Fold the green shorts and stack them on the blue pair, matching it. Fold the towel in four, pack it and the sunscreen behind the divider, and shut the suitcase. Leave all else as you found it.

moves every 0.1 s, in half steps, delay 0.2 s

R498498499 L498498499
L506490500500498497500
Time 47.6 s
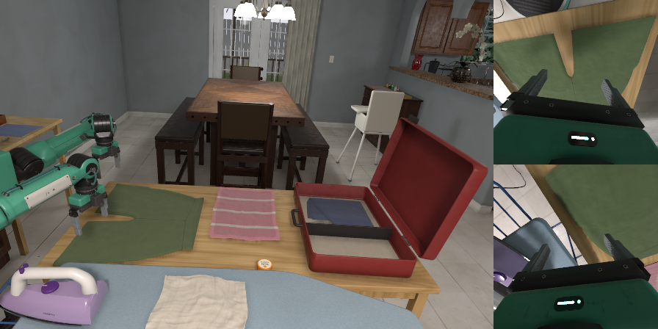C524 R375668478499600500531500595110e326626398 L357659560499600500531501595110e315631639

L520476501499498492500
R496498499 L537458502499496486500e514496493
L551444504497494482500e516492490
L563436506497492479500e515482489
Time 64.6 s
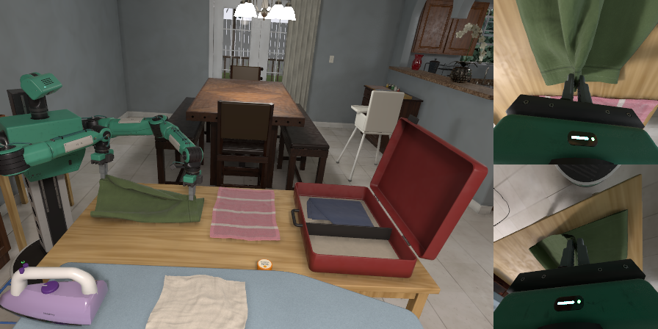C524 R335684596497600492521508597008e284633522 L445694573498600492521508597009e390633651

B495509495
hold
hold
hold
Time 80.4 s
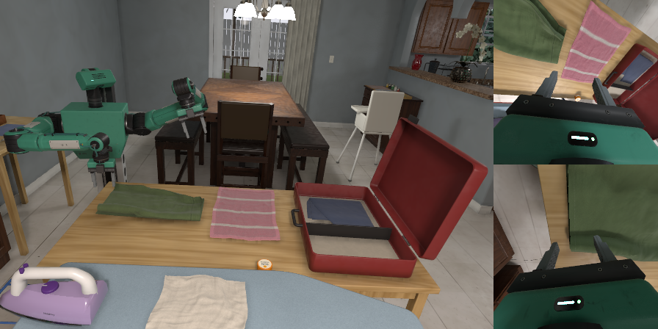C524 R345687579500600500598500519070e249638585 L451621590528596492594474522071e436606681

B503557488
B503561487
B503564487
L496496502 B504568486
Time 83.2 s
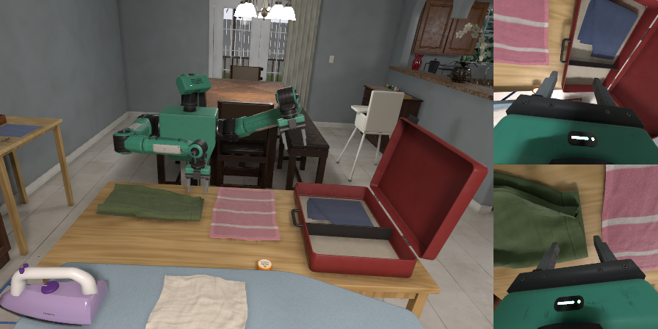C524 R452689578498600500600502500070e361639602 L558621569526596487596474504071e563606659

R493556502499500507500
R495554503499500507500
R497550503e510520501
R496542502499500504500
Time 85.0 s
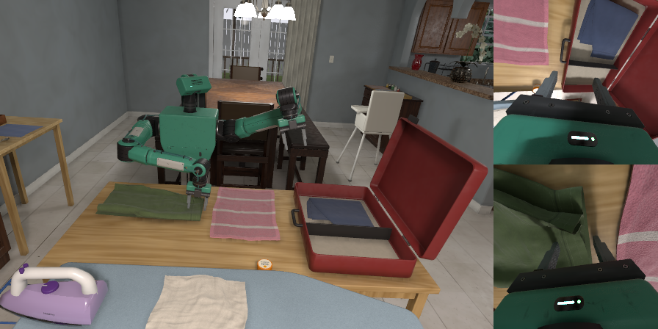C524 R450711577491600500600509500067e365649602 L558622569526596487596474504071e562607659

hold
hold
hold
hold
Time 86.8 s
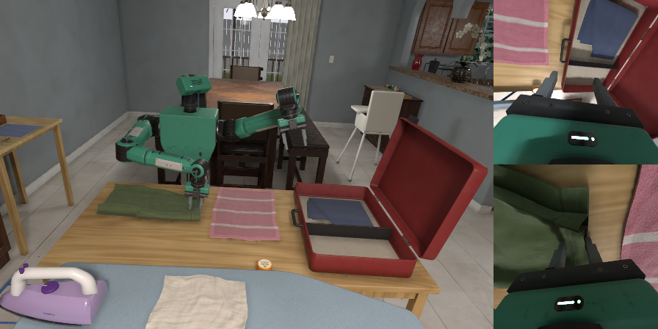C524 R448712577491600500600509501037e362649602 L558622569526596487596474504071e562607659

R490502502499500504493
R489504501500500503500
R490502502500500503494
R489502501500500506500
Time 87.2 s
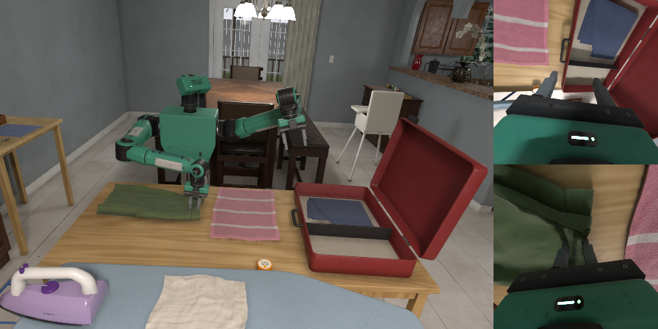C524 R447712578488599500599512501026e362649602 L558622569526596487596474504071e562607659

R490504502500500506492
R492502501500500506500
R492504501500500506493
R492504501500500506500
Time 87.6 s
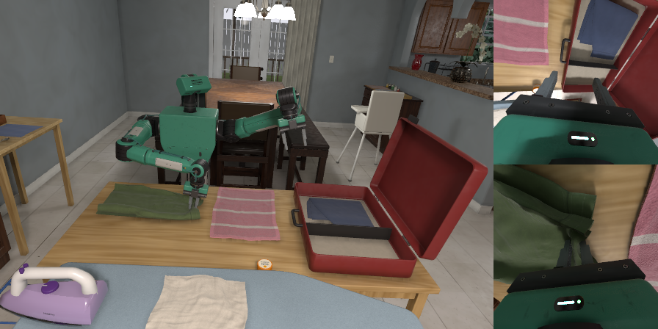C524 R445711578485599500599515501016e363648602 L558621569526596487596474504071e562607659

R493504502500500506494
hold
R497506503500500500495
R497506503501500498495
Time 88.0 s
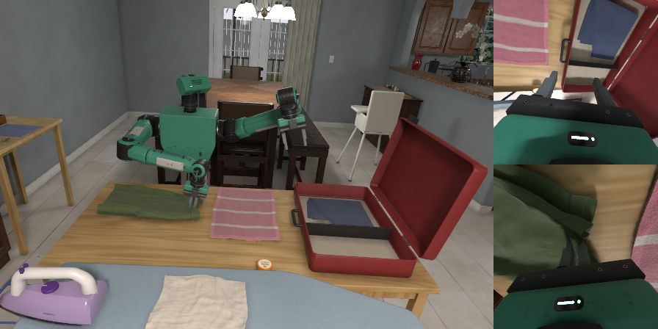C524 R444711577481598500598519501009e364648602 L558621569526596487596474504071e562607659

R499506502
R499504502
hold
R499504502498500499500
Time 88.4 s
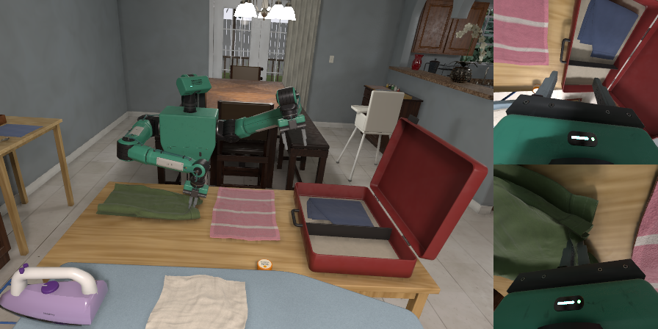C524 R444711577480598500598520501008e364648602 L558621569526596487596474504071e562607659

hold
hold
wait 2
R496490502
R493474502
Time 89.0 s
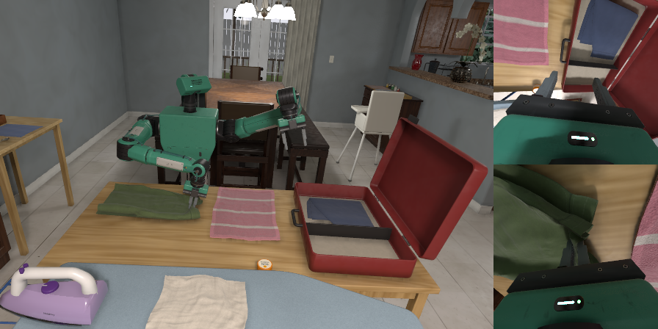C524 R444711577481598500598519500008e364647602 L558621569526596487596474504071e562607659

R490460502
R489452501
R486448501500500497500
R485450503501500496500
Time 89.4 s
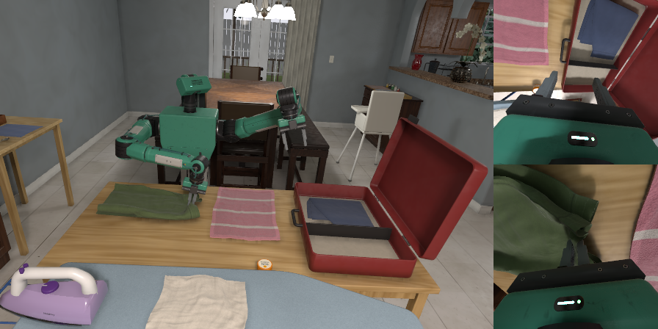C524 R443705577481598500598519501008e363645602 L558622569526596487596474504071e562607659

R482452503501500496500
R480454502500500494500e477478502
R479458503e473478504
R482464503501500496500e479484503
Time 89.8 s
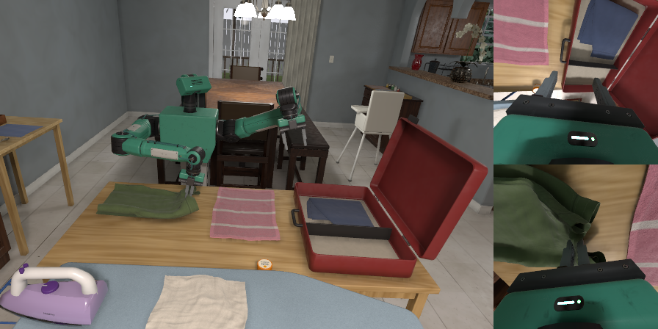C524 R440695577484599500599516501008e358641602 L558621569526596487596474504071e562607659

R489478501
hold
hold
hold
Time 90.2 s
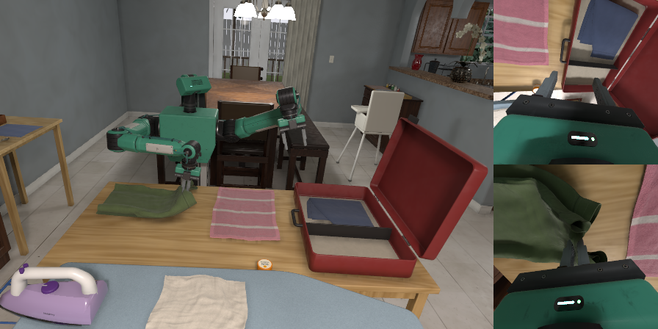C524 R437689577486599501599514501008e354637603 L558621569526596487596474504071e562607659

R497498503
hold
hold
hold
hold
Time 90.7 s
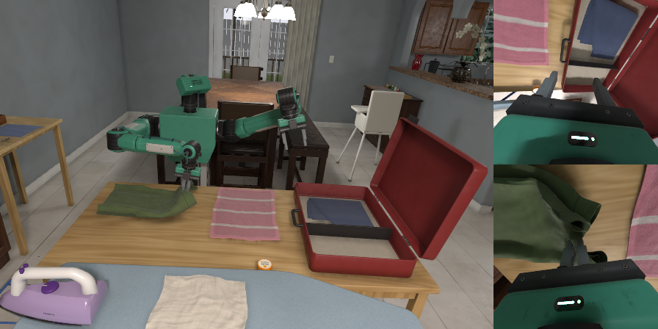C524 R437689577486599501599514501008e354637603 L558622569526596487596474504071e562607659

R490490502500500497500
R483480501498500496500
R475470502498500493500
R469464503499500492500
R462460505501500490500
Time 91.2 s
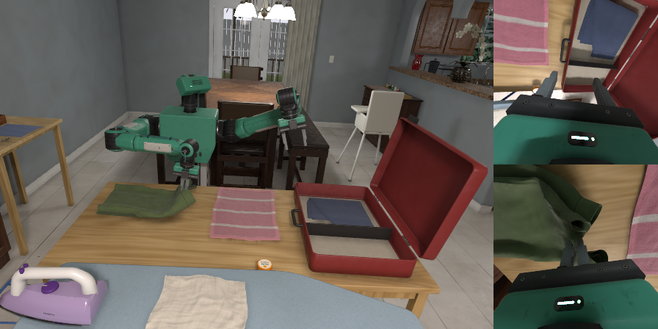C524 R435687577488599500599512500008e351636603 L558622569526596487596474504071e562607659

R456458502500500487500
R451458503499500486500
R445458503500500484500
R442460504500500484500
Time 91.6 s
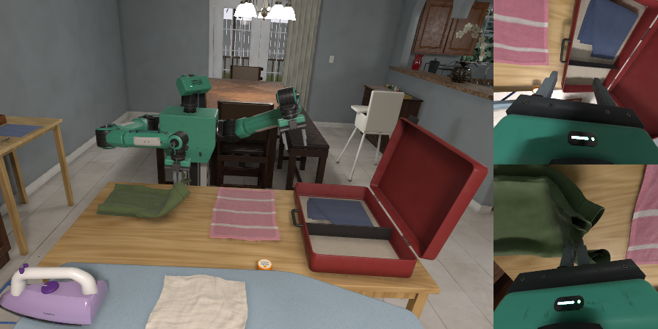C524 R427679577497600500600503500008e341635605 L558622569526596487596474504071e562607659

R439464504501500483500e425502524
R438468503500500482500e426504526
R436472501500500482500
R434480504500500482500
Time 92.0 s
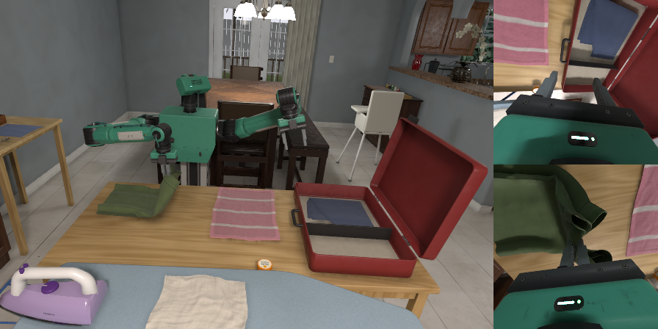C524 R414671577509600500600491500008e325635609 L558621569526596487596474504071e563607659

R434486504501500483500
R432488503500500484500
R432490503500500484500
R431492502500500482500
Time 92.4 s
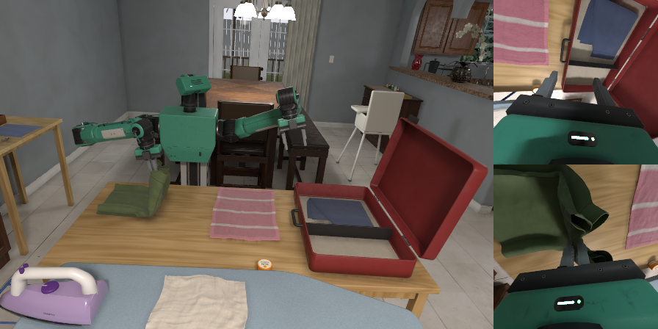C524 R400667577522598500598478500008e309638616 L558622569526596487596474504071e563607659

R431494502500500482500
R432498503500500484500e442520548
R432502503499500486500e446516549
R431510505502500486500
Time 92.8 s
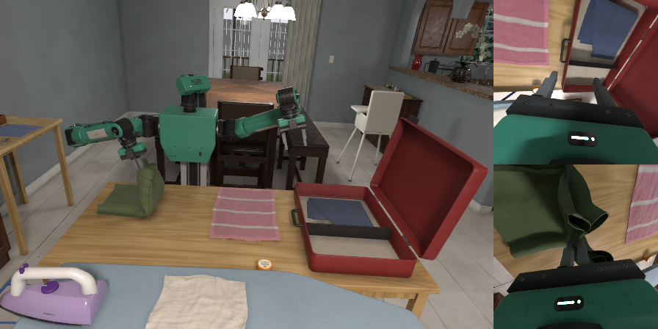C524 R386666577534594499594466500008e294643625 L558621569526596487596474504071e563607659

R432514503502500486500
R433520502499500486500
R436522501499500486500
R436526504500500487500
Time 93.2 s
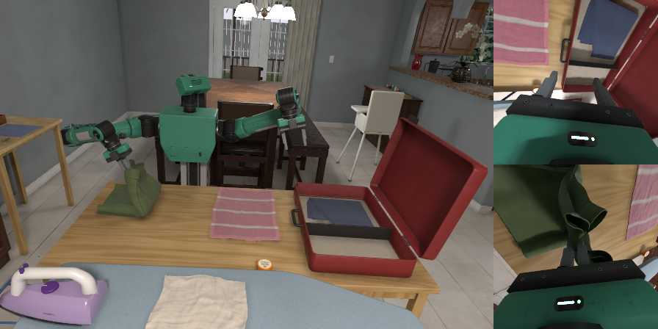C524 R372668577543590500590457500008e283648636 L558621569526596487596474504071e563607659

R438528503500500487500
R441534502500500487500
R446540502500500487500
R449544502499500489500
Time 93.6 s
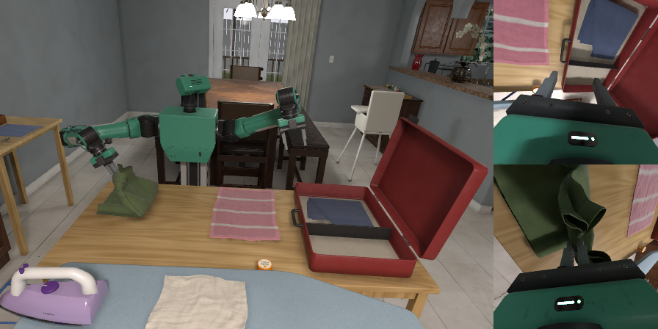C524 R358675577552585500585448500008e274653647 L558621569526596487596474504071e563607659

R452548501499500489500
R455550501501500490500
R459554502501500493500e488510527
R466556503500500494500
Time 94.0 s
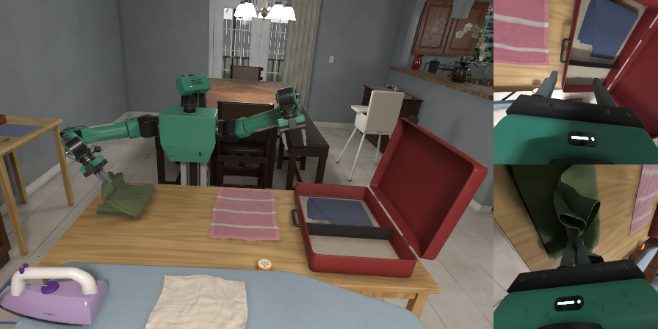C524 R347685577559580500580441500008e269658657 L558621569526596487596474504071e563607659

R476554504500500494500
R486550501500500494500
R492544501
R496536502500500497500
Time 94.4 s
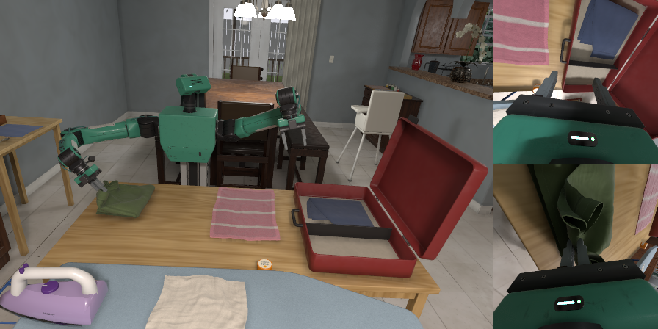C524 R341697577563578500578437500007e267661662 L558621569526596487596474504071e563607659

R499528502
R500514503
hold
R500498503
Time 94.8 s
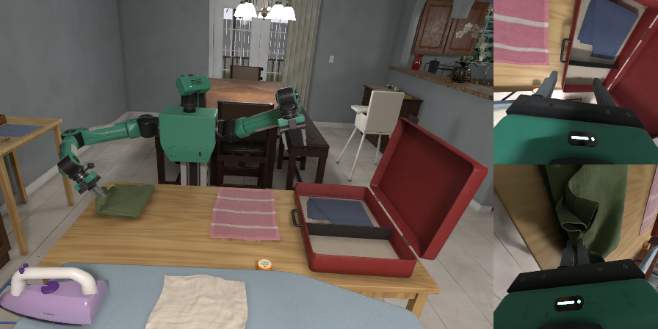C524 R340705577564577500577436500007e267663663 L558621569526596487596474504071e562607659

hold
hold
hold
R502498501
R504498501
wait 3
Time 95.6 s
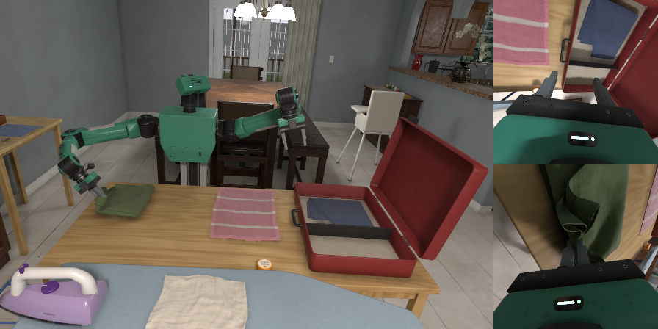C524 R340705577564577500577436500007e267663663 L558621569526596487596474504071e562607659

R500496503500500500523
R500494503500500500540
R502490501500500500532
R499488502500500500524
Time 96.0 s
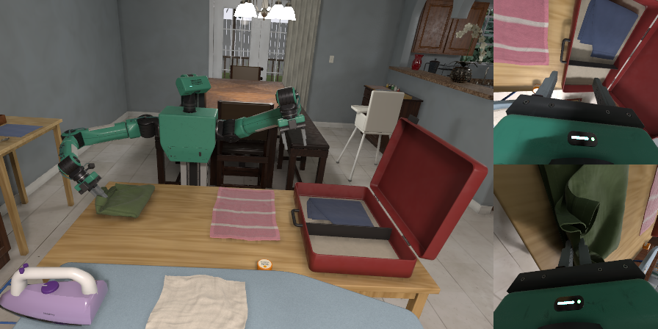C524 R341704577564577500577436500033e267663663 L558621569526596487596474504071e562607659

R496490502
R493492502
R487496503
R477498502
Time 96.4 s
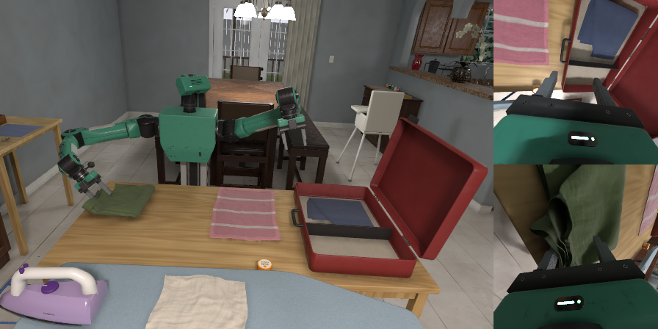C524 R340703577564577500577436500068e267663663 L558621569526596487596474504071e562607659

R469500503
R462500502
R452500501
R443498502
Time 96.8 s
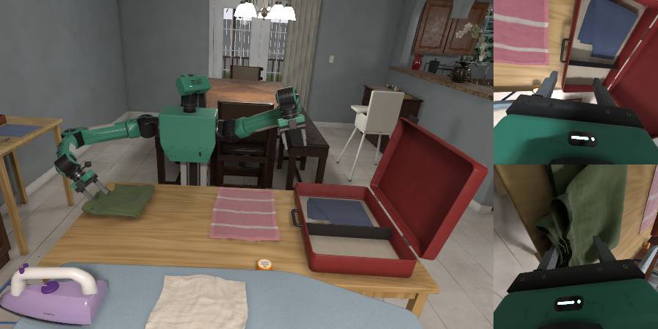C524 R336703577564577500577436500068e266662665 L558621569526596487596474504071e562607659

R441496502
R441490502
R455478501499500507500e497486503
R470464501500500516500e500478494
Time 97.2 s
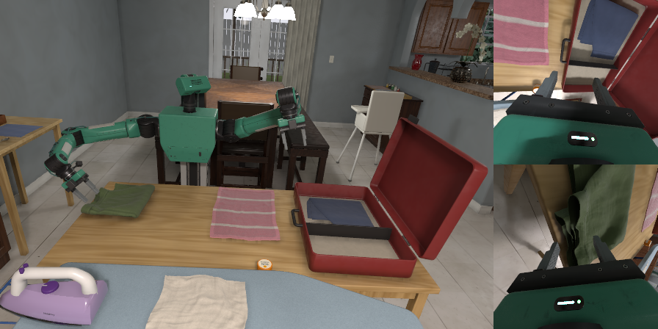C524 R324702577564577500577436500068e265662668 L558621569526596487596474504071e562607659

R483444501502500520500
R487432503502500520500
R495438503500500518500
R502450507500500518500
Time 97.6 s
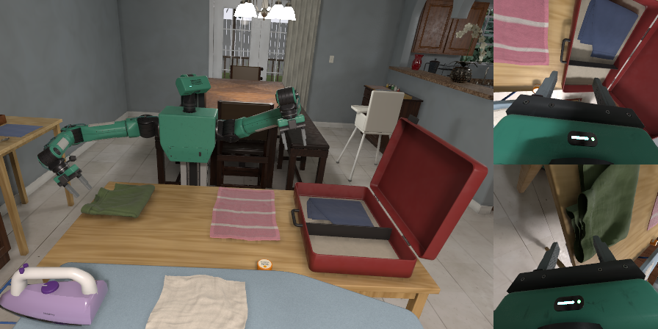C524 R317695577557582500582443500068e264658668 L558621569526596487596474504071e563607659

R515458513500500516500
R527460520498500514500
R539462528500500513500
R550462534501500514500
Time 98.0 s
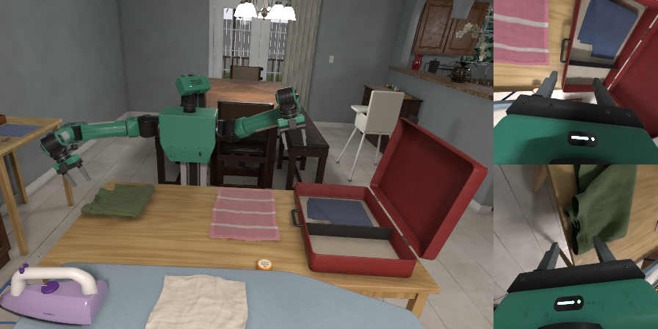C524 R317684578546589500589454500068e265655666 L558621569526596487596474504071e562607659

R556468536501500514500
R557474538500500513500
R559480536500500513500
R559484536500498513500
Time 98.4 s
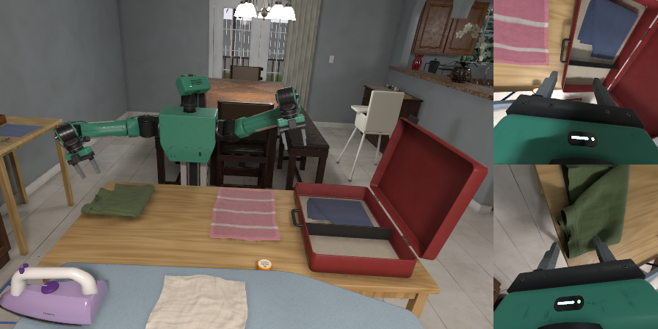C524 R327676585536593500593464500068e265652664 L558621569526596487596474504071e562607659

R555490533501498511500e510490472
R552494531501500511503e513490472
R548500530501500511500e514494470
R548500530499500510504e516496469
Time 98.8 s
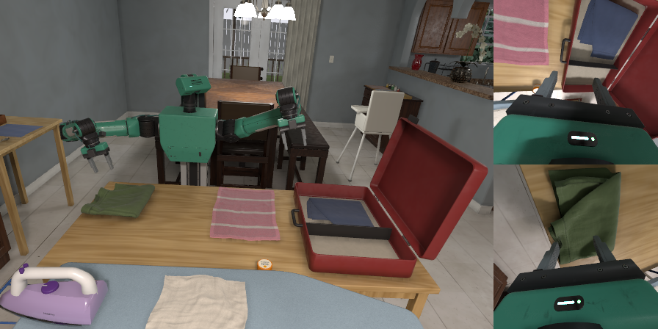C524 R339673592527596500596473501068e267651660 L558621569526596487596474504071e562607659

R549502528499500510500e517494467
R552502528499500510500e521492463
R552506528501500511500e526492457
R552508528501500511504
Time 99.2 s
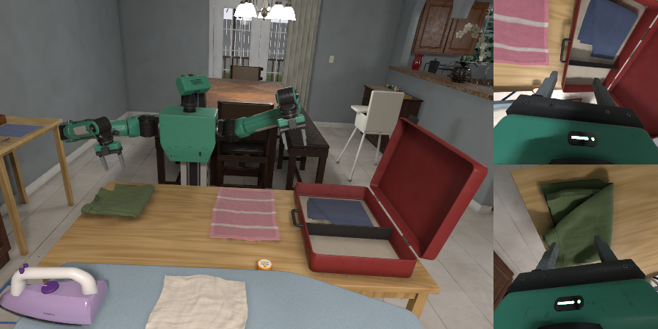C524 R350673598519598500598481500072e270649654 L558621569526596487596474504071e563607659

R552510525499500510500
R553512527501500508500
R552516525501500508500
R548518524499500510503
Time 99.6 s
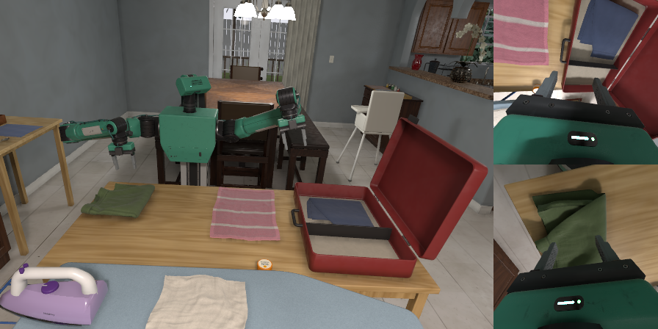C524 R361675604510599500599490500076e276648645 L558621569526596487596474504071e562607659

R542518522501500508500
R537516518500500506500
R530514514499500504500
R522512514499498504500
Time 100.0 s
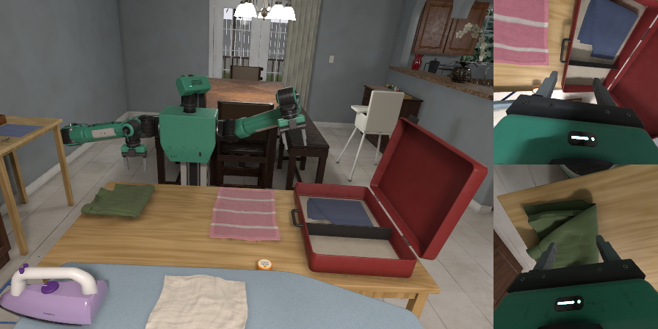C524 R372679608503600500600497500079e283647636 L558622569526596487596474504071e562607659

R511506509
hold
hold
hold
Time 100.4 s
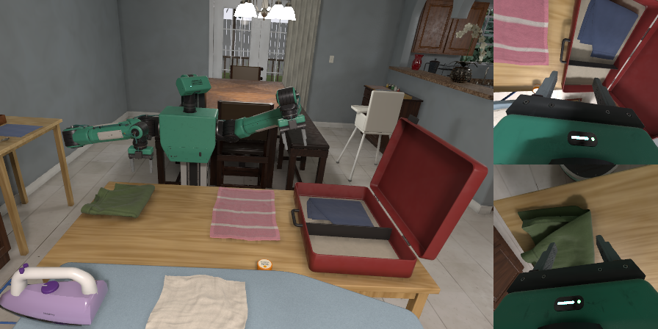C524 R377682611500600500600500501079e288647631 L558622569526596487596474504071e562607659

hold
hold
R497500500
hold
hold
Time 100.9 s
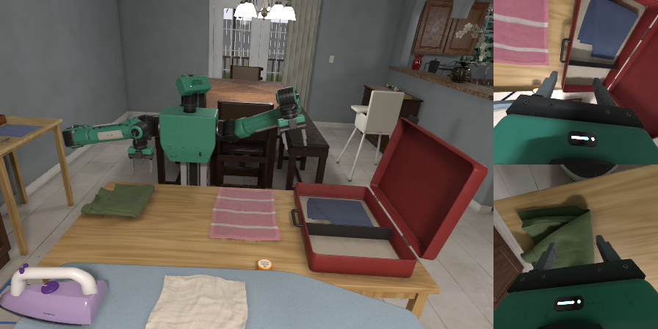C524 R377682611500600500600500501079e288647631 L558621569526596487596474504071e562607659

hold
L484502500
R500500503 L469506497500500503500
R500502500 L453510494
R500504500500500503500 L444512492502500504497
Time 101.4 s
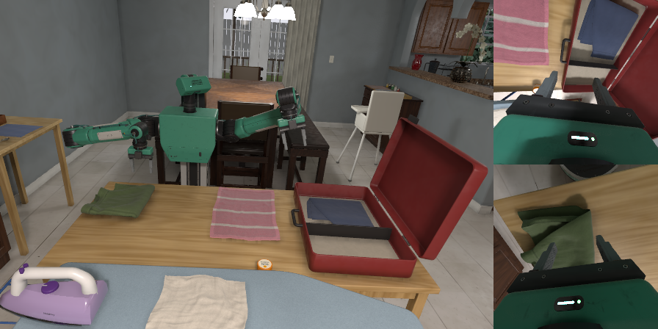C524 R377682611500600500600500501079e287648631 L557622569526596487596474504071e562607659

R502504501 L434516492502500504500e482492475
R503504500500500503497 L425520490503500505500e479490475
R503504500499500502497 L415522489503502505500e476492469
R503506500 L408526488502502507500e474496465
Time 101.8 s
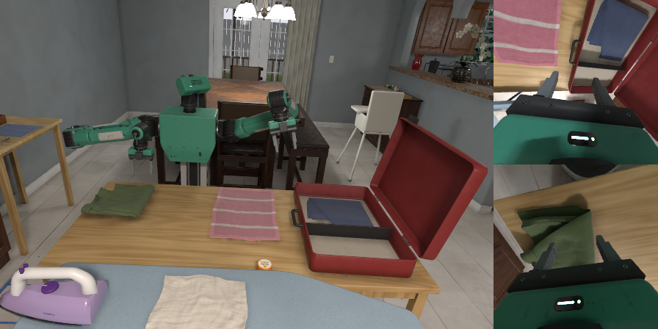C524 R377683610499600500600501501079e288648630 L546625566524596488597477504068e560607655

R503506500502500501500 L407528490502500507500e473498464
R503506500 L408526491502500507497e470498464
R504506501500500503500 L408528491502502507500e467498462
R504506501499500502497 L410528492502500507500e467498462
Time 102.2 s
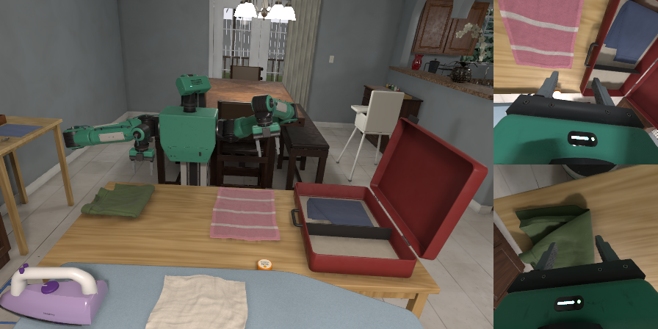C524 R378684610498600500600502501076e289648629 L527631563520598490598481503068e555605649

R503504500499500502500 L410528492502500507500e465498460
R503504500 L410528492502500507500e462500461
R503506500500500503500e507492495 L409530494502502507500e461502459
R504506498e507484495 L410530495502502507500e458504457
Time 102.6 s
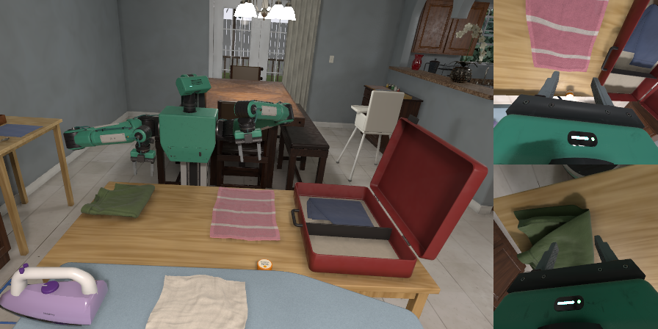C524 R379686609496600500600504501073e291648628 L508637561515598491599485502065e549604642

R506504500500500503500 L410530495502500507497e458504460
R504506501 L412532496502500507500e455506460
R503506500499502502500 L410532498502500507500e454506461
R503506500499502502497 L410532498502500507500e453508463
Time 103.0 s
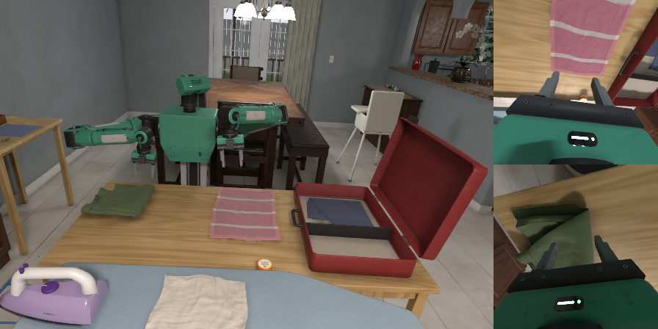C524 R380687609494600501600506501073e292646627 L489644558511599493599489501064e541605634

R504504501500500503500 L411530501502502507500e453510463
R504506501 L412532502502502507500e453512463
R504506498500500503500 L411532501501500508500e451512465
R504506498 L409534502501500508500e449514465
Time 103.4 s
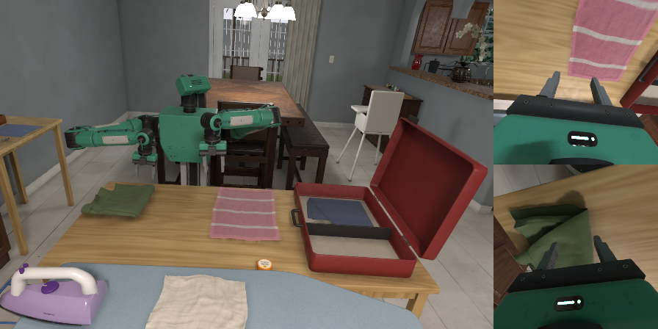C524 R381689609493600500600507500070e294647625 L467652557506600495600494500062e529606625

R504506501499500502500 L409532502502500507500e445516467
R504506501499500502497 L411534504502500507500e443516468
R503504500500500503500 L410534505501500508500e445518469
R504504498500500503500 L412534505501500508500e443520471
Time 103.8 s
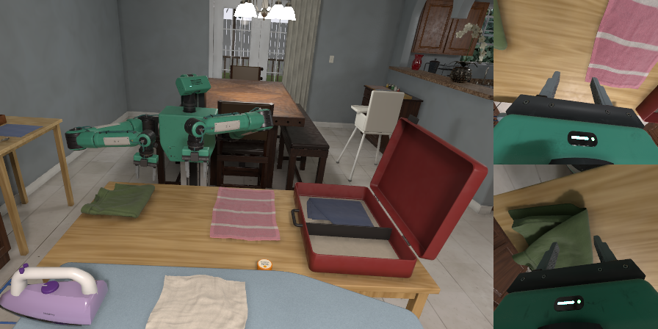C524 R381691608491600500600509500070e295647625 L450658557501600496600499500062e520608619

R506506500e508494494 L412536505501500508500e441522471
R507506501500500503500e507488495 L411538506502500507500e439526473
R504504501 L413536508501502508500e440526475
R504504501499500502497 L415540507501502508500e440528478
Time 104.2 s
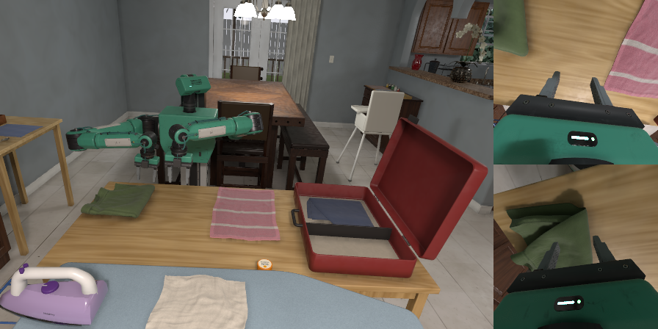C524 R382692608490599500599510500067e296647623 L431666557496600498600504501062e509612613

R506504500499500502500 L417540506501500508500e439528480
R506504500500500503500 L417542506502500507500
R506506500500500503500 L421544504502500507500
R506506500 L425546505501500508500
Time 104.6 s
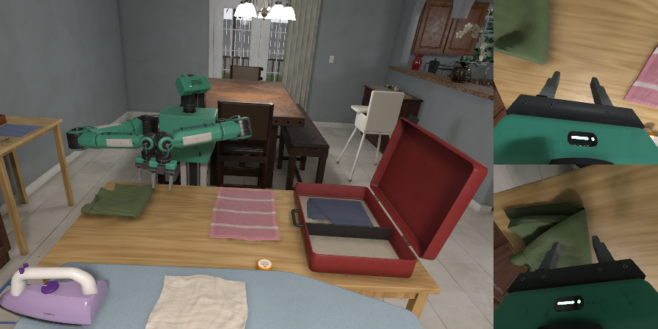C524 R383693607488599500599512500064e298646622 L412675558491600499600509500062e496617609

R506504500499500502500 L431546505
R506504500500500503500 L438546505e441530492
R504504501500500503497 L446544505e446528496
R504502501 L458540504e456528497
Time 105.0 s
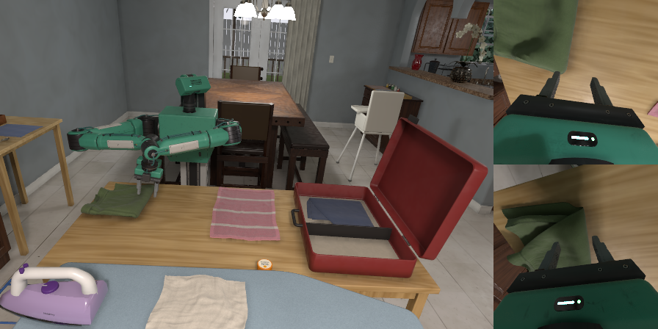C524 R384695607487599500599513500064e299646621 L395685558486599500599514500062e483624606

R504502501 L468532504500500503500e464526496
L476522504
L487512503
hold
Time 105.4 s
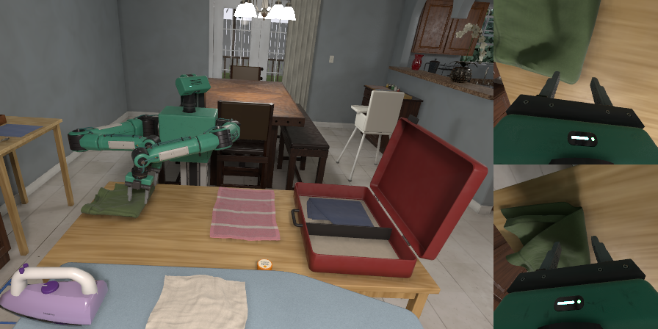C524 R384696606486599500599514500061e300647620 L385694559486599500599514500062e474629605

hold
L503498503
hold
hold
L504498501
